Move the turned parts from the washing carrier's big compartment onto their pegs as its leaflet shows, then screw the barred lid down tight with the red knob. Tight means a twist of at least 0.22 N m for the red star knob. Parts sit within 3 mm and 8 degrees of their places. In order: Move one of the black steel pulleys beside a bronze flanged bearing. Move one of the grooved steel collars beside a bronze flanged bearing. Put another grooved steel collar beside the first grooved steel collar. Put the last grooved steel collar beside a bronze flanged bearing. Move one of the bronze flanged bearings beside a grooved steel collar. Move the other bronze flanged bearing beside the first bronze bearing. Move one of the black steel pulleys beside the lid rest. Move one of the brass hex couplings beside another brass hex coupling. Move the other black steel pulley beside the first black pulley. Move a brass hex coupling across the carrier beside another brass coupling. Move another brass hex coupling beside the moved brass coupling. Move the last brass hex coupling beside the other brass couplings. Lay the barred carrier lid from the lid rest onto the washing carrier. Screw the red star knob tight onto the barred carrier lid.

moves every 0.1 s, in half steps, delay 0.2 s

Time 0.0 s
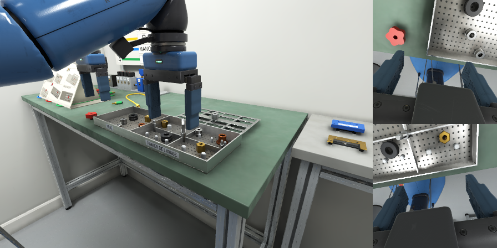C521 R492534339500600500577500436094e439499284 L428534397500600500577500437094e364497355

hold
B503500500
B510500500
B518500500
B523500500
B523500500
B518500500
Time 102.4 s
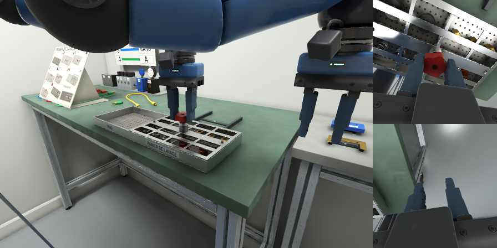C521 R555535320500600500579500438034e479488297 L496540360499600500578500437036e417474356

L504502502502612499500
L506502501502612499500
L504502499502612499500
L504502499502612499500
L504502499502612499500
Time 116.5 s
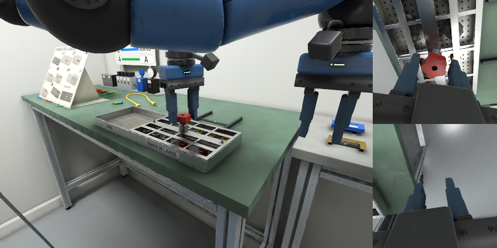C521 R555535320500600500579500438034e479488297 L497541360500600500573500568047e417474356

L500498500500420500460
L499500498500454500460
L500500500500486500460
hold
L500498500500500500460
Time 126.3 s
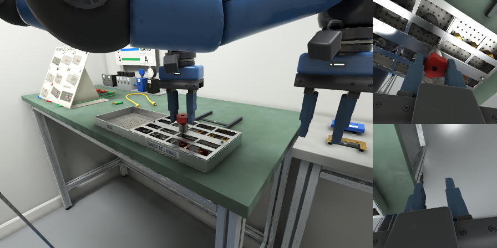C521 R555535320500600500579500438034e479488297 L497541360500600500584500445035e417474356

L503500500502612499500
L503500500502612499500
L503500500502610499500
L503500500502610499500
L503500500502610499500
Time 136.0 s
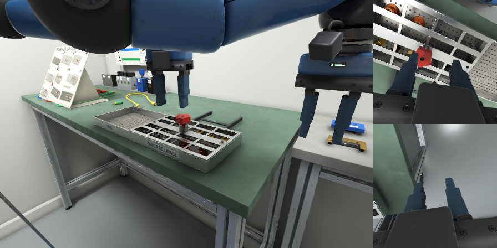C521 R555536320499600500579500438034e480488297 L485531360500600499410501543052e403485356

L425510496
L458514498
L483508498
L496504498500500500500
L500500500
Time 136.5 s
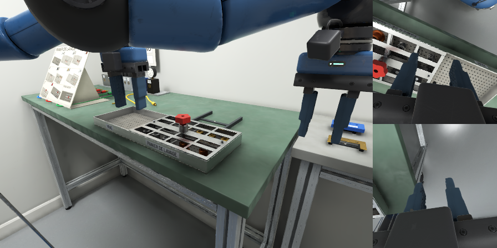C521 R555535320500600500579500438034e479488297 L465532359500600500410500543052e387493355

hold
hold
hold
hold
L500502500
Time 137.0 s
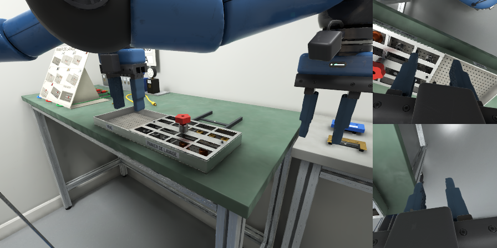C521 R555535320500600500579500438034e479488297 L465532359501600500410500543052e387493355

hold
hold
hold
hold
hold
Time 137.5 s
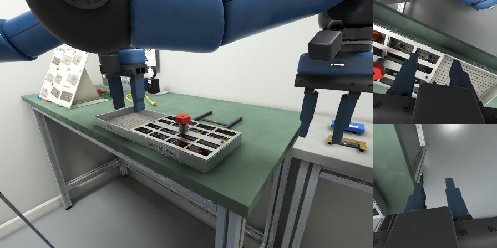C521 R555535320500600500579500438034e479488297 L465533359500600500410500543052e387493355

hold
hold
hold
hold
hold
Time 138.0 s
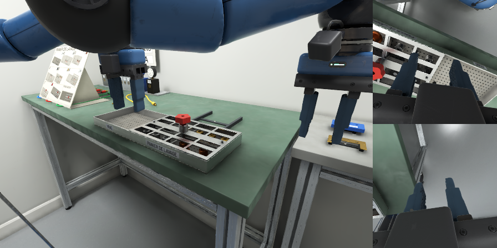C521 R555535320500600500579500438034e479488297 L465533359500600500410500543052e387493355

done
